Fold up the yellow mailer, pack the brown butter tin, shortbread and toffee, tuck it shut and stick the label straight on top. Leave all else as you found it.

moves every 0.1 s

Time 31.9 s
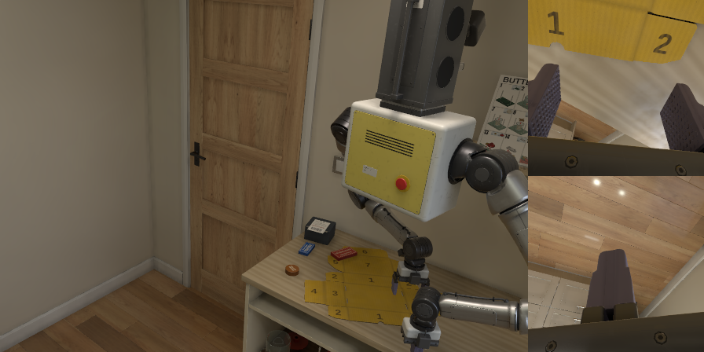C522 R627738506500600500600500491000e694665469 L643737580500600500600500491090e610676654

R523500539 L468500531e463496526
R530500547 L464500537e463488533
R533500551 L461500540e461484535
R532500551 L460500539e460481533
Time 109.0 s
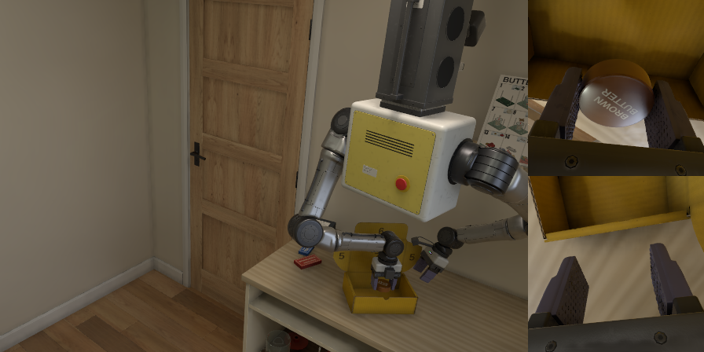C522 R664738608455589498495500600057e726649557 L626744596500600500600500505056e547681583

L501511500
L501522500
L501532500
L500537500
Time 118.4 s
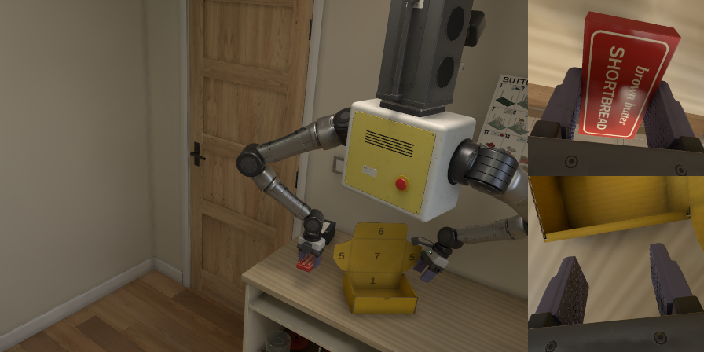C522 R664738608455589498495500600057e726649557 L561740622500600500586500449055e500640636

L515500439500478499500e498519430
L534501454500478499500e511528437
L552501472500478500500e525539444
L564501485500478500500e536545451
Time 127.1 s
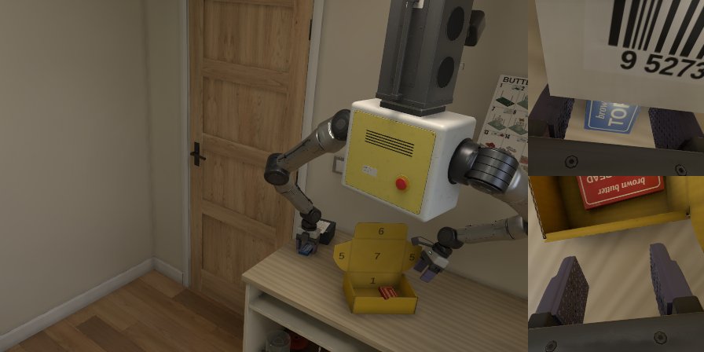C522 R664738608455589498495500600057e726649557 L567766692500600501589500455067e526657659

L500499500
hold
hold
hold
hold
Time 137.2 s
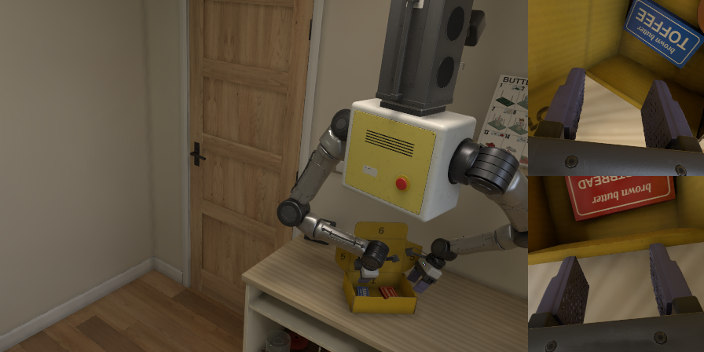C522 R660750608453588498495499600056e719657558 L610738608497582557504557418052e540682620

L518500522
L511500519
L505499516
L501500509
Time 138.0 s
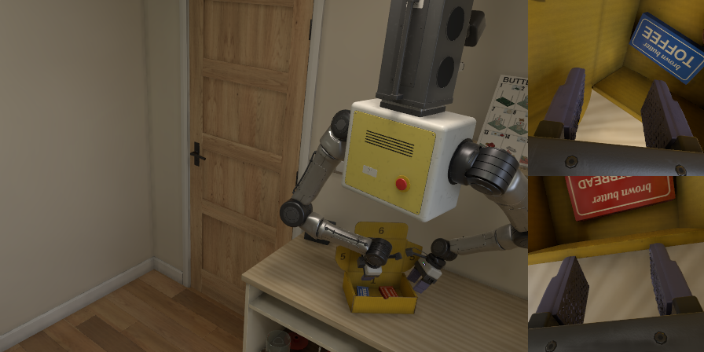C522 R660750608454589499495499600056e719657557 L611738609497582557504557418052e543683622

R504493499510502488500 L475500462e487495480
R505486498514503486500 L480502468495501495500
R508482499517504485500 L489505475489503490500
R510482499519505484500 L493507482485504487500
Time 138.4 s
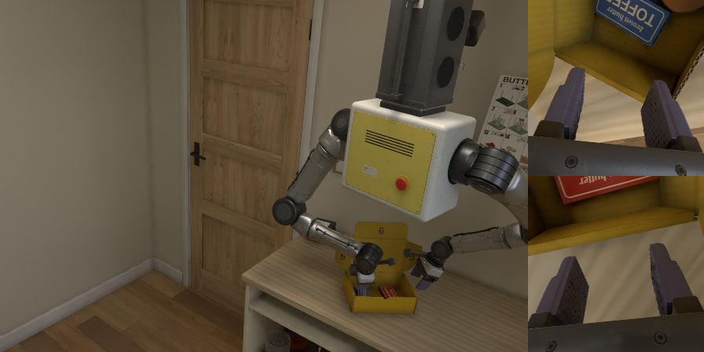C522 R663744608474594520498478598057e724654553 L604739597506587549507548413052e536680618

R513485500522505482500 L491510488481505484500
R518488504523506482500 L488512495479506482500
R526491520521505487500 L484513507479506481500
R531494533516502493500 L484513515479505482500
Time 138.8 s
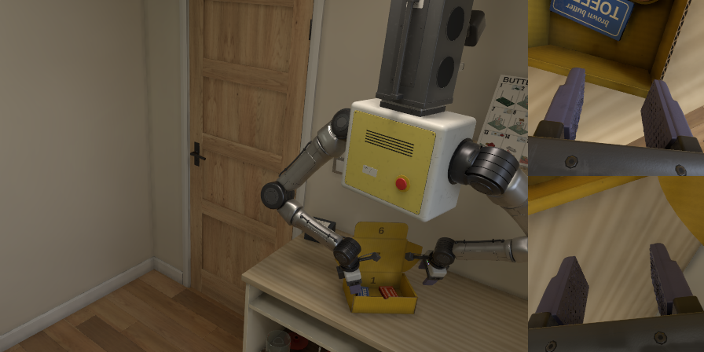C522 R672739612496587549497451587057e724659539 L598744596532593519508518402052e526671631

R528497538512501497500 L486511518482504485500e485473544
R519500532508500499500 L489510514486504488500
R510501517 L493510507
L498511503498501498500
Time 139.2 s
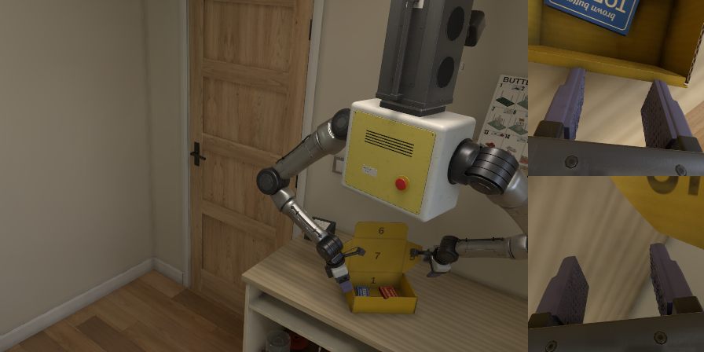C522 R679739623497582557496443582057e724659541 L594748601545589503505501400052e521663644

R501500499 L501512500
L500511500
L499510501
hold
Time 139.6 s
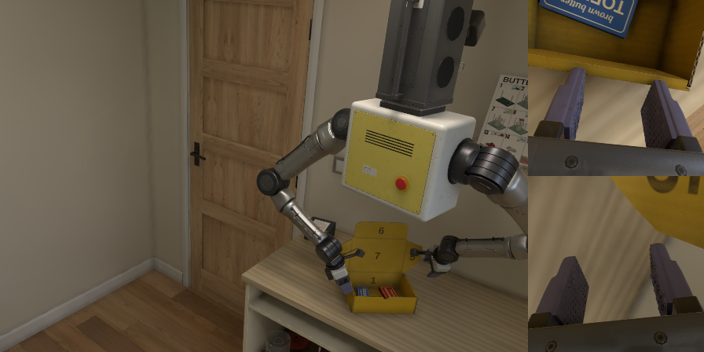C522 R679739623497582557496443582057e724659541 L595749601548588502505499400052e521663643

hold
R494500504500501500500
R488500506
R488500503501501500500
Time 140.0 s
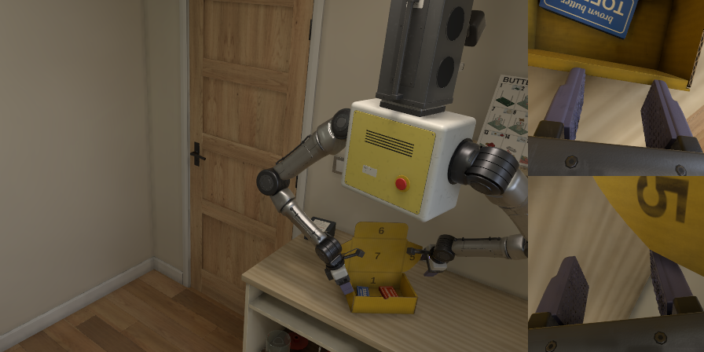C522 R676739625498582557497443582057e722660543 L595749601548588502505499400052e521663643

R493500497
R496500492
R497500489
R495500486
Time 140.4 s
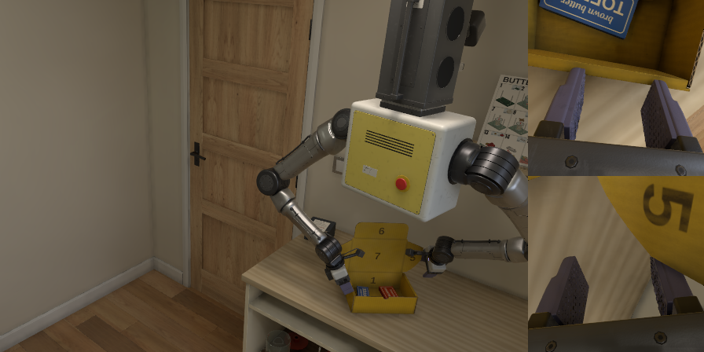C522 R675739622499582558498442582057e722662540 L595749601548588502505499400052e521663643

R494500485
R492500484
R490501483
R486501483
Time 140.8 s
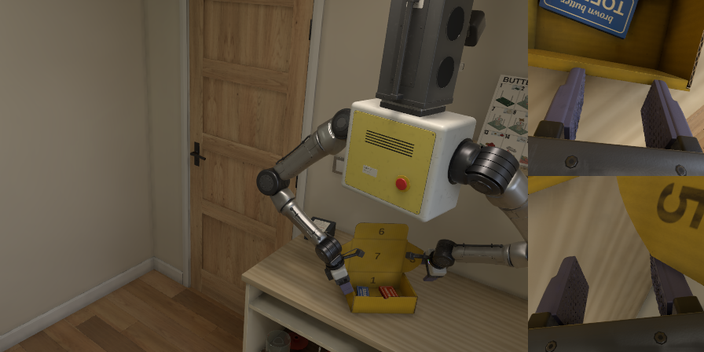C522 R673739616499582558498442582057e722663535 L595749601548588502505499400052e521663643

R483501483
R479500483e495506494
R476500483
R472499485
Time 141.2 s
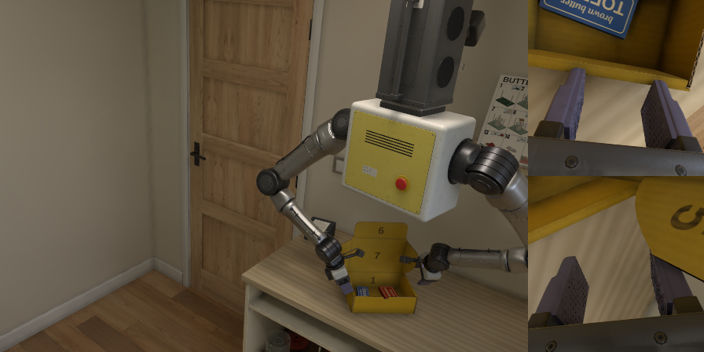C522 R665739610498582558498442582057e720666531 L595749601548588502505499400052e521663643

R470499487
R469498493
R468498500
R468499509
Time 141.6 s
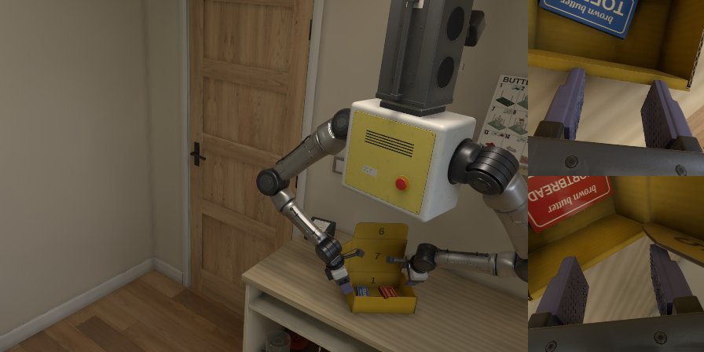C522 R651738607498582558498442582057e713671532 L595749601548588502505499400052e521663643

R470500515
R475500519e482507524
R480500519
R488500517
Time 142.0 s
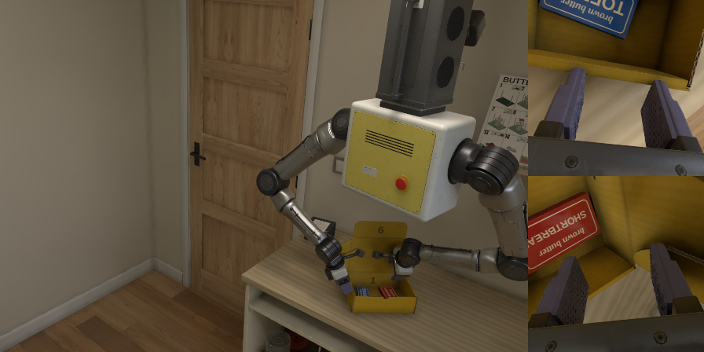C522 R641738616498582558497442582056e705675541 L595749601548588502505499400052e521663643

R493500512
R497499507
R501500501
R508500487
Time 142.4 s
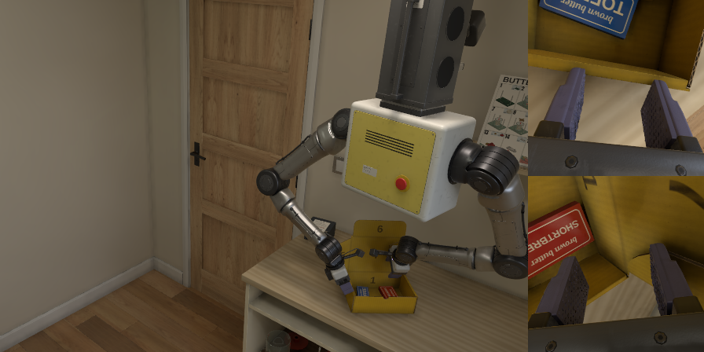C522 R640738618498582558497442582056e703675544 L595749601548588502505499400052e521663643

R516500473
R525501465
R528501465498500501500
R522502470493499504500e525485482
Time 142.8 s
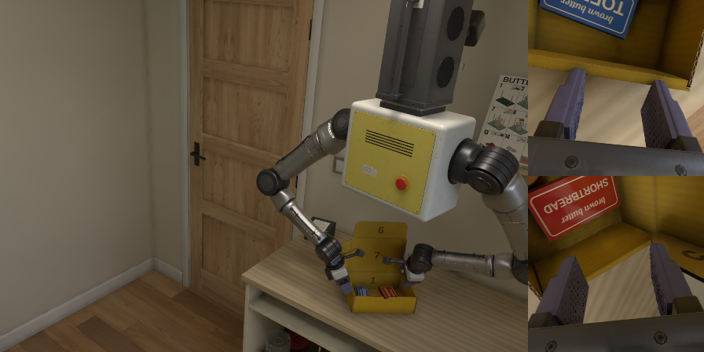C522 R650738603497583556498444583057e711673532 L595749601548588502505499400052e521663643

R513503477488497508500
R509503482486496510500
R508504484485496510500
R508506490485497510500
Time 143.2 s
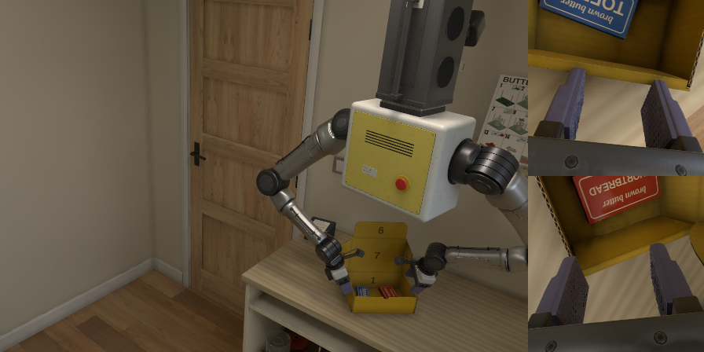C522 R653740596482591537500462592057e720665532 L595749601548588502505499400052e521663643

R509506498485497510500
R509507505484496511500
R510508510484496511500
R510509514485497510500
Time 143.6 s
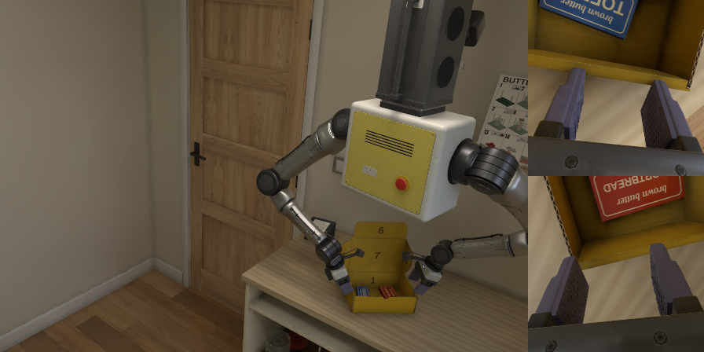C522 R657743599466593515499483599057e725656545 L595749601548588502505499400052e521663643

R510509516485497509500e497485537
R508507515487497508500e493495524
R506506510490498507500 L499509501501500504500
R503508504494499505500 L498505501504500506500
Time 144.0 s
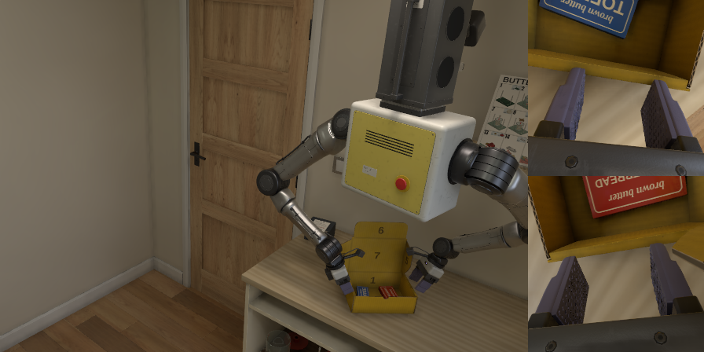C522 R660746604455589499497499600057e723653556 L595749601547588502505500400052e521663643

R501510501 L497500501507499509500
R499512499500500500500 L496494501510498512500
R499513500 L494489500511497513500
R500509500 L493486499511497513500
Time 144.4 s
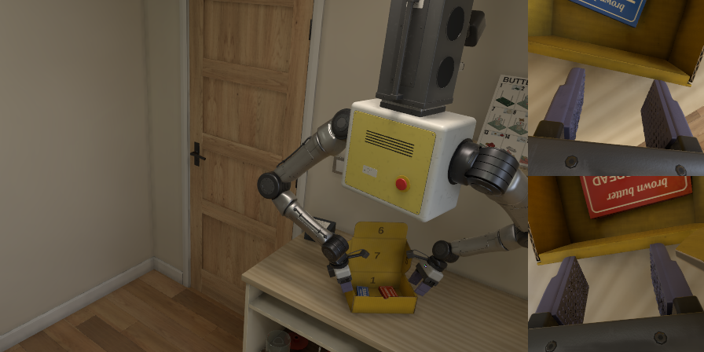C522 R660750604454589498497500600057e721656556 L593746601532593516507514401052e522665641

L491487500512498513500
L490489501512498512500
L489490500511497512500e503508486
L488492501511497512500
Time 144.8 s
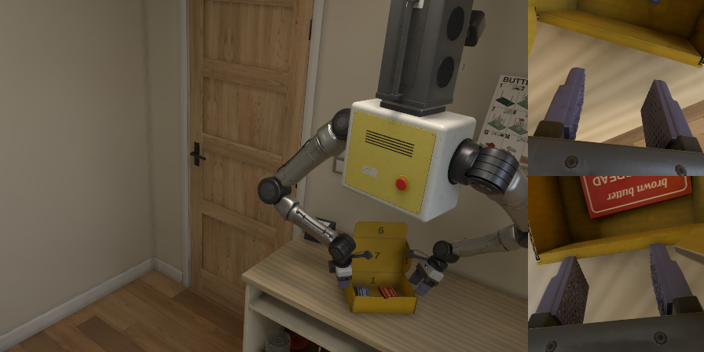C522 R660750604453588498496500600057e721656556 L589741601515593532507532405052e522668634

L488494502512497512500
L486495504512497512500
L485495509511498511500
L480496522510499506500
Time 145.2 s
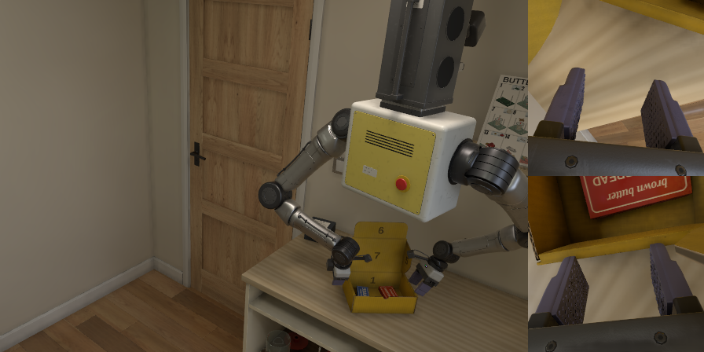C522 R660750604453588498496500600057e721656556 L583739604499588548503548412052e523670629

L477497533510499502500
L478498535508500501500
L486500527506500500500e495489518
L492500516
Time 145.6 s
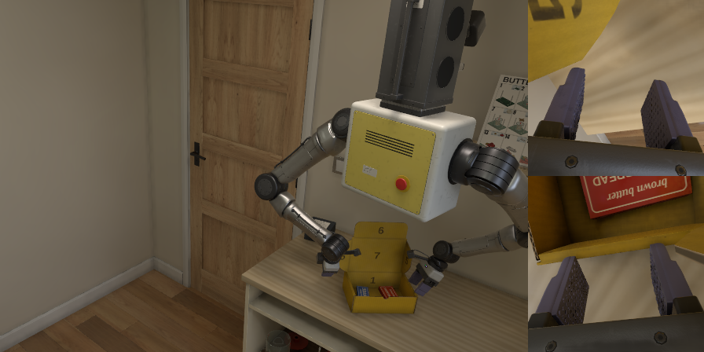C522 R660750604453588498496500600057e721656556 L575738617498582557503557418052e519665636

hold
L499500500500500501500
hold
hold
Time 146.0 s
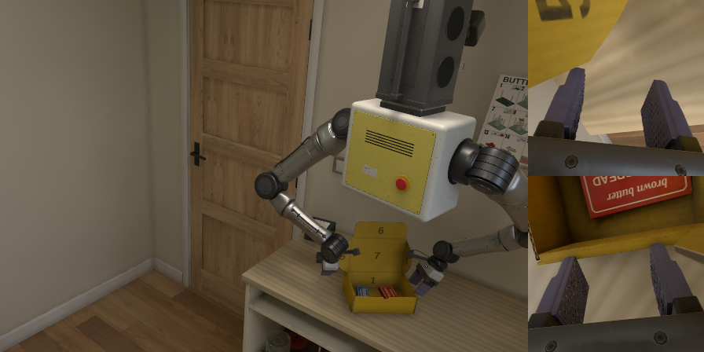C522 R660750604453588498496500600057e721656556 L575738617498582557503557418052e519664637

L507500500
L513500499
L513500498
L508500497
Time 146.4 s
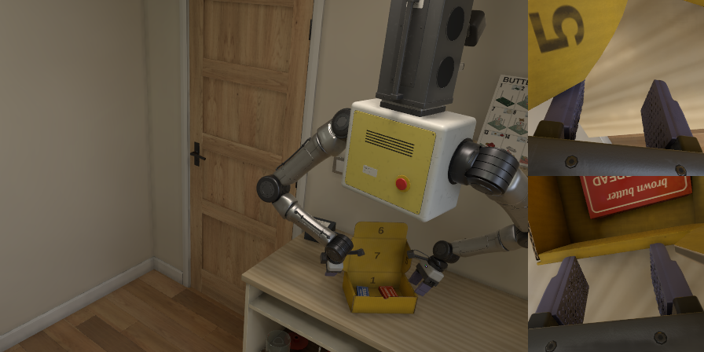C522 R660750604453588498496500600057e721656556 L579738616498582557503557418052e521666635

L508500491
L512500486
L515501485500500500500
L517501486
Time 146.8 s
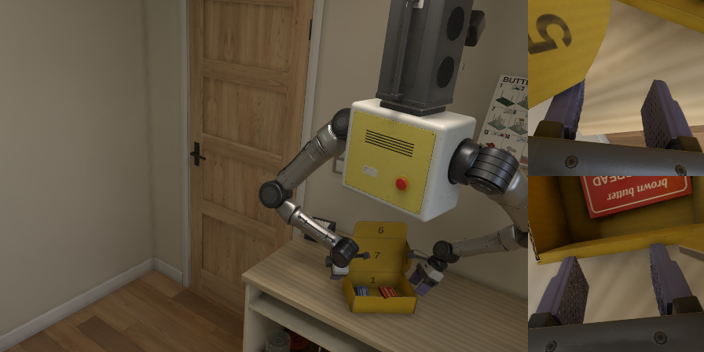C522 R660750604453588498497500600056e721656556 L584738611498582558504558418052e524670630

L520500486500500500500
L523499486
L527499488e520516488
L530499491
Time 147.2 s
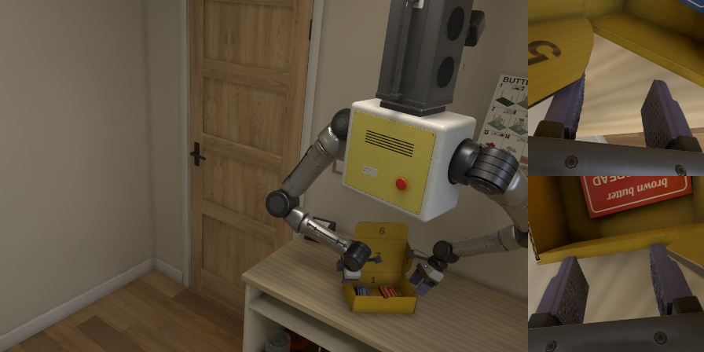C522 R660750604453588498497500600056e721656556 L592738605497582558504558418052e530676624

L531498497
L531498504
L530499513
L528500519
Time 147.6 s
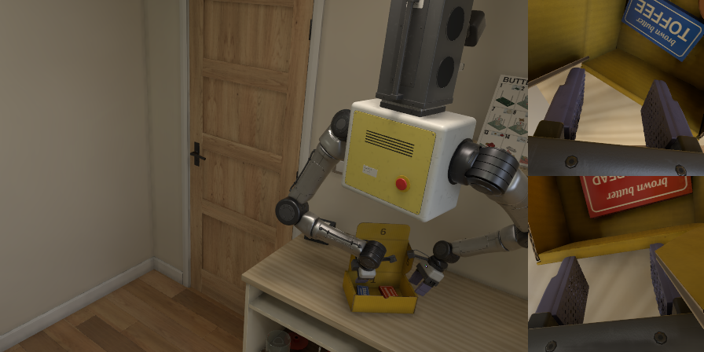C522 R661750604453588498497500600056e721656556 L607738608497582557504557418052e539681622

L522500523
L517499522
L511499519e508501513
L506500515
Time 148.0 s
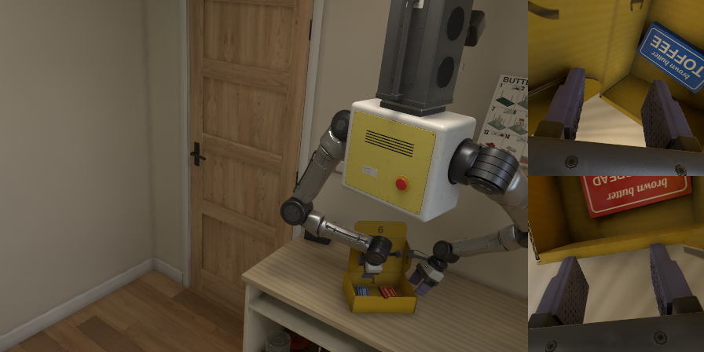C522 R660750604453588498497500600056e721656556 L614738616497582557504558418052e544683626

L502500509
L499500501
L493500487
L487500472
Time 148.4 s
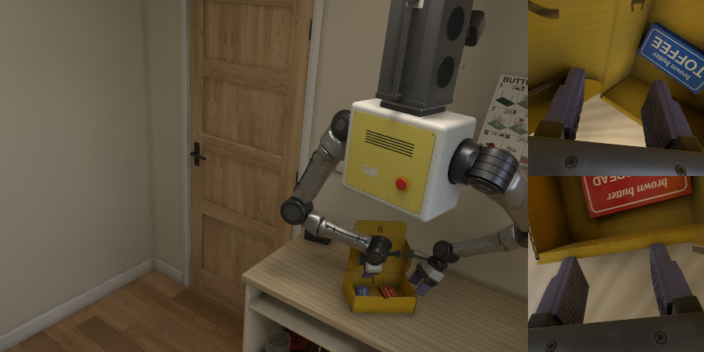C522 R660750604453588498497500600056e721656556 L613737614498582557504558418052e544683626

L478501463
L475501464499500499500
L481502469494501495500
L490503476489503491500e485492503
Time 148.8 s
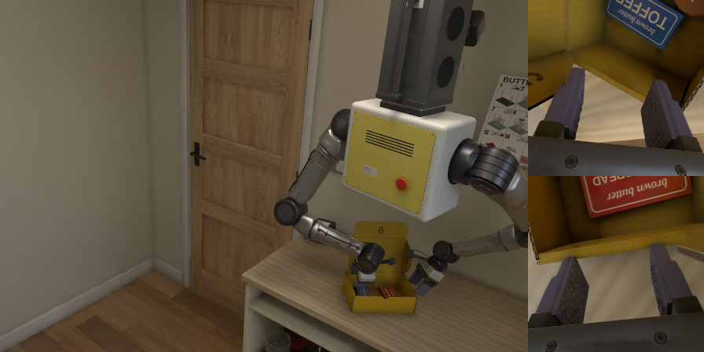C522 R660750604453588498497500600056e721656556 L604738599502585553505552415052e538681619

L493504481487504489500e485491512
L493505484486504488500
L492506489486503488500
L492506496486503488500
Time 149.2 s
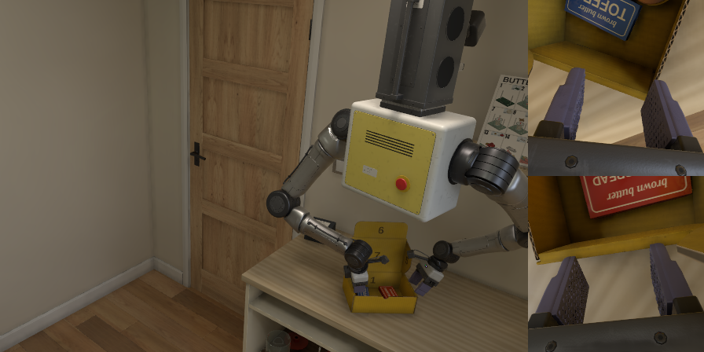C522 R660750604453588498497500600056e721656556 L601740593520592534508533406052e531676625

L491507504486504488500
L490508511486504488500
L489509515486504489500
R500506499 L489509516487503489500
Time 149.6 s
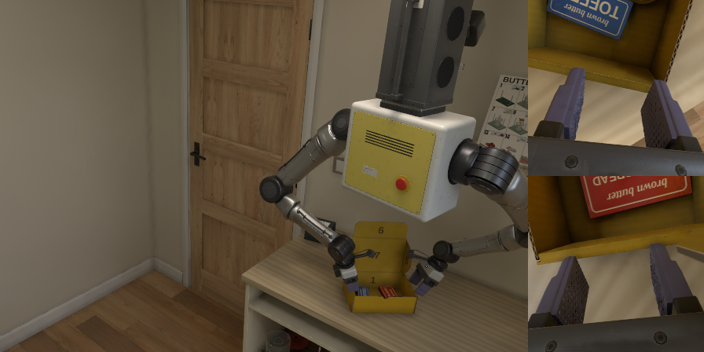C522 R660750604453588498497500600056e721656556 L598743597535592516507514401052e524668638

R501501498503501494500 L489508514488503490500
R502494495506501491500 L491507511491503493500
R502484492509502488500 L496508506495502496500
R501476490511503487500 L500511501
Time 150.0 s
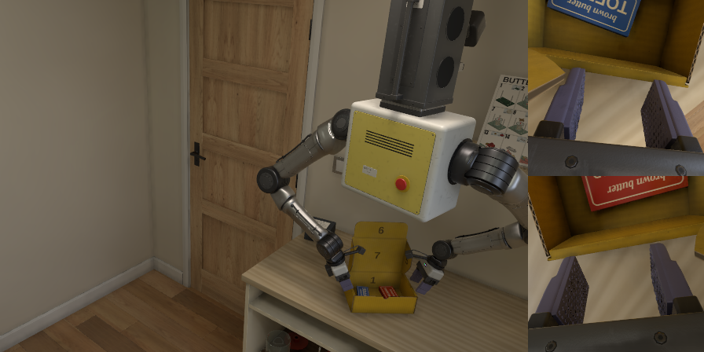C522 R661747603463593506498493600057e724653555 L594747602545589502504501400052e521662646

R498474489513503486500 L500513499
R495474489513502486500 L500514499
R493475489513502486500 L499510500
R492475489513503486500
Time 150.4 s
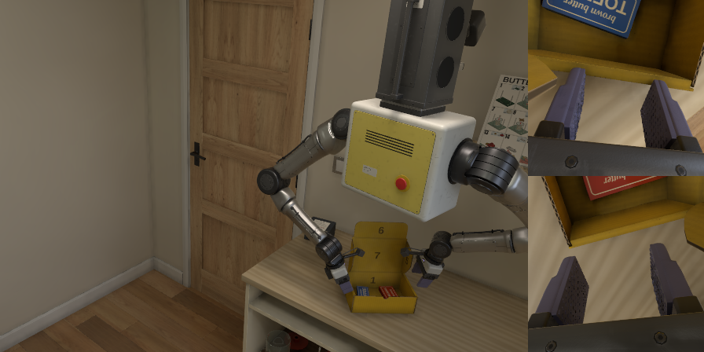C522 R659734598486595527498473596057e727654544 L595749602547588502504500400052e522663645

R489475490513503488500
R487473493514502490500
R482469497516502494500
R476465501517501498500
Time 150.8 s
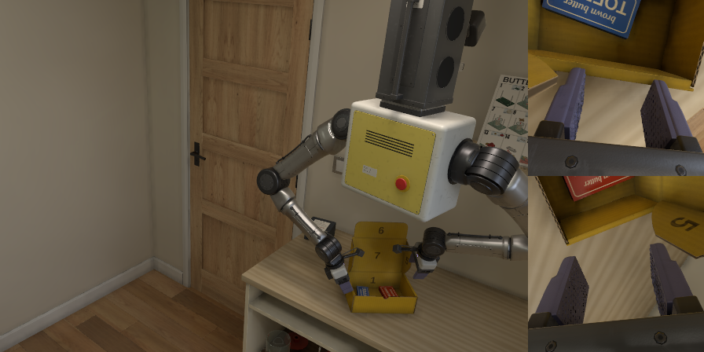C522 R652721596498588547497453588057e724660538 L595749602548588502504500400052e521663645

R473463504518500500500e489512497
R472463507519500501500e488512501 Le506505501
R473463509519500501500
R475463511518500501500
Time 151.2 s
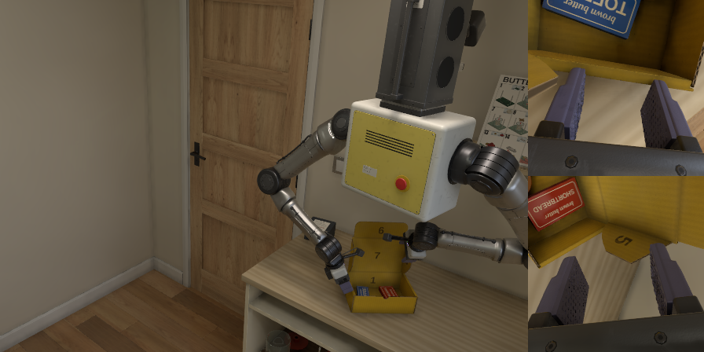C522 R642707598498574567497433574057e719665538 L595749602548588502504500400052e522663645

R476464514518499501500
R477464517519499501500
R479465519519500501500e483509516
R480468521518500501500e483507520
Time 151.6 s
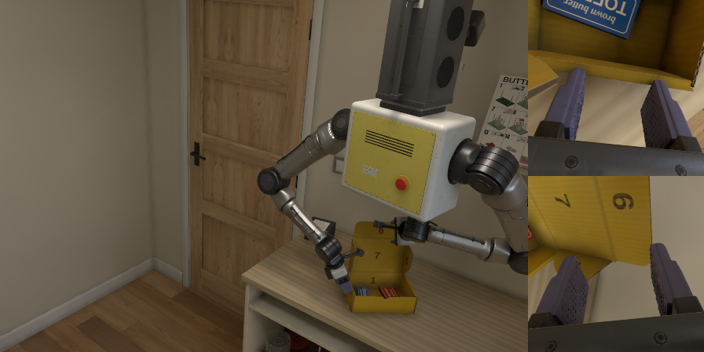C522 R631690607497551586498414551057e712670542 L595749602548588502504500400052e522663645

R480474529515500501500e482505525
R481480537511500500500e480502530
R483488545507500500500e480499533
R484495548505500500500e481497532
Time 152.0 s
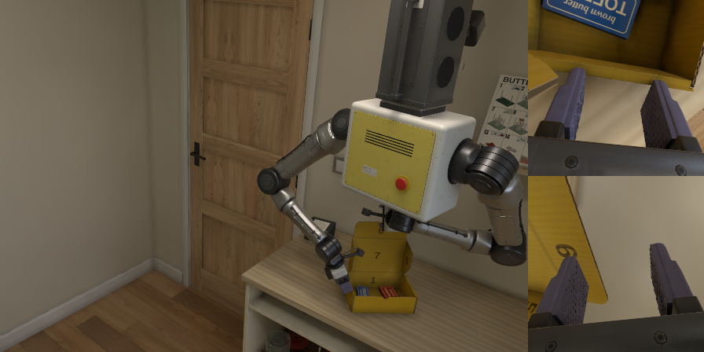C522 R623683624497537593498407537057e704671555 L595749602548588502504500400052e522663645

R487499542504500500500e484497527
R491499532
R496500518
hold
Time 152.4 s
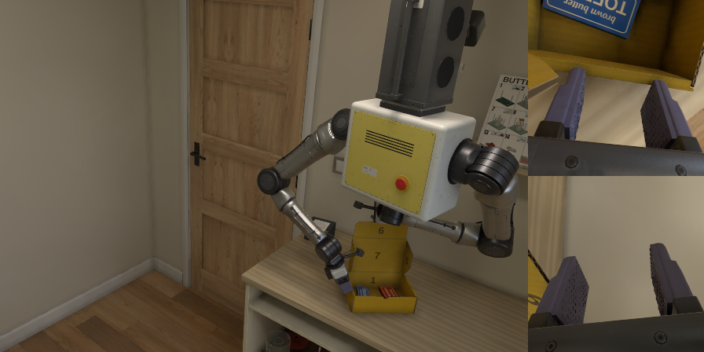C522 R620682636497535594498406535057e698670564 L595749602548588502504500400052e522663645

hold
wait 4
R501501499
hold
hold
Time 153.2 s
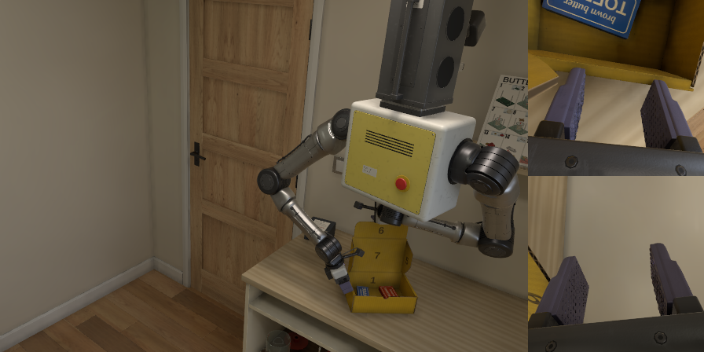C522 R620682636497535594498406535057e698670564 L595749602548588502504500400052e522663645

R500500499
hold
R500504500
R501510502
R502512501501501500500
R501509496
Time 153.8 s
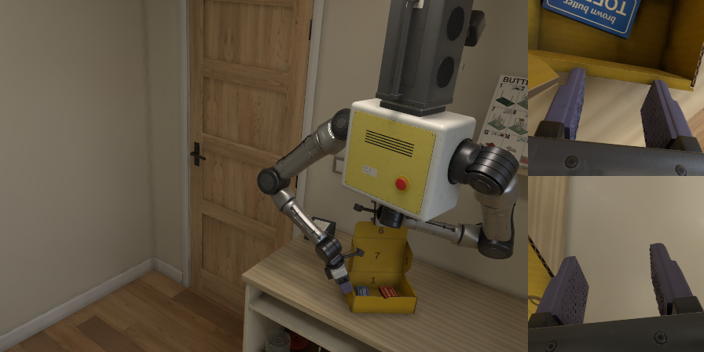C522 R620685636497534594499406534057e698671562 L595749602548588502504500400052e522663645

R500506491
R500505488
R501507481499500500500
R501509471498500500500e506505485
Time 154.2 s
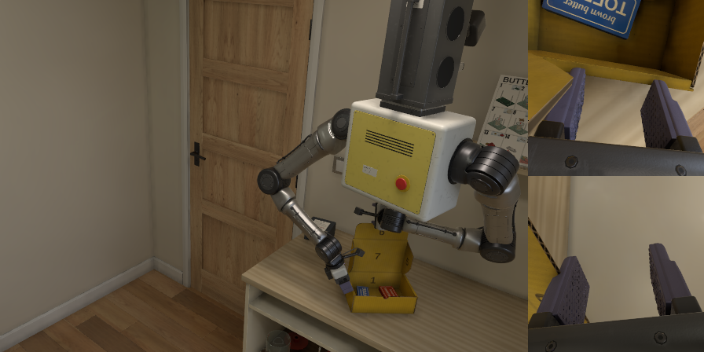C522 R621687631497534594499406534055e698672559 L595749602548588502504500400052e522663645

R501515464496500500500
R501525462494500500500
R501534465492500500500
R501539474491500500500
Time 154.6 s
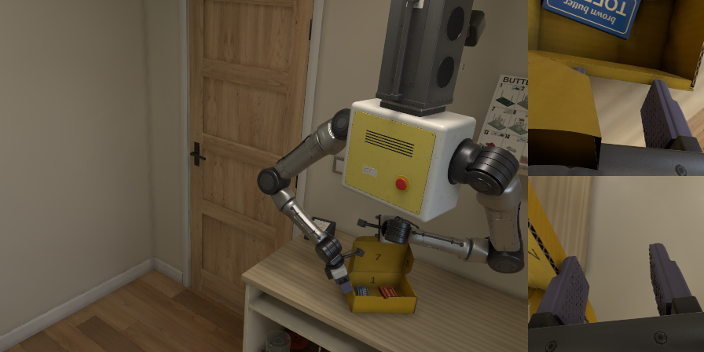C522 R621695616497541591499409541056e700676549 L595749602548588502504500400052e522663645

R501530487484500499500e499501496
R500521496473500499500e498495515
R500515503465500499500
R500515505462500498500
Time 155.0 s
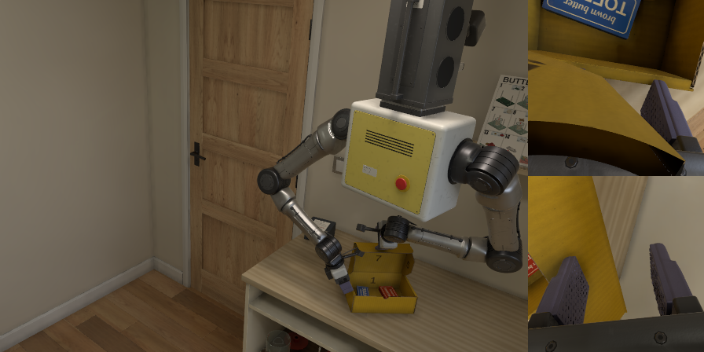C522 R621704614498570572498428570056e699675553 L595749602548588502504500400052e522663645

R500517503462500498500
R500518501462500498500
R500519498462500498500
R500519496463500499500
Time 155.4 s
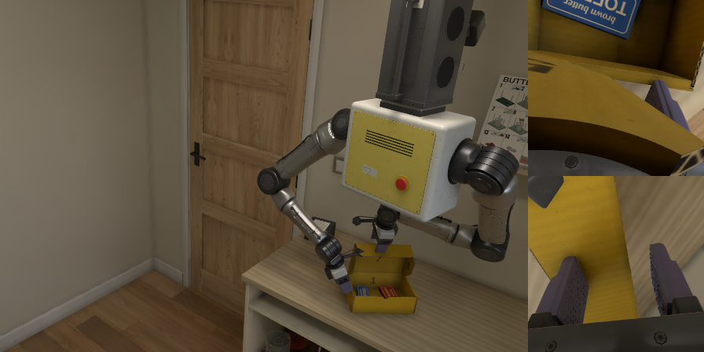C522 R621711614500597524497476597057e693673564 L595749602548588502504500400052e522663645

R500514495472500500500
R500507497486500500500
R500503498
hold
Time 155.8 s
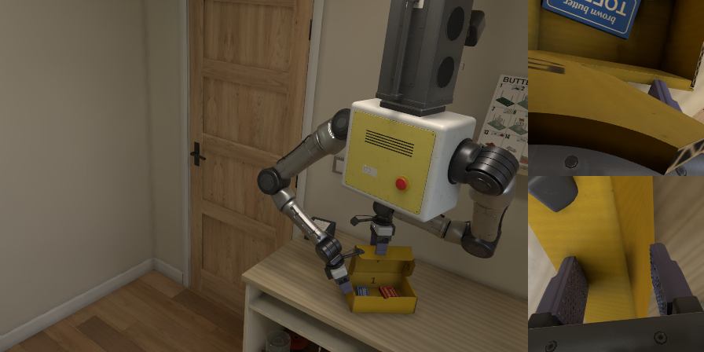C522 R621715613500600497497503600057e688673567 L595749602548588502504500400052e522663645

hold
R501515486490500499500
R502528473483500499500
R502533471498500500500
